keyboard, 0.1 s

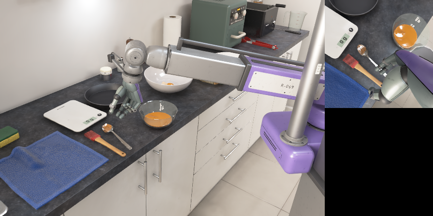R -149 558 940, -52 74 -43, 40 66 64, 42, tips 15 19 122, 23 76 123, 7 76 123, -8 32 78, -18 32 70. Camera 1606, 1 50 87, 100 -2 0

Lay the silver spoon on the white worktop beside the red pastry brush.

esc
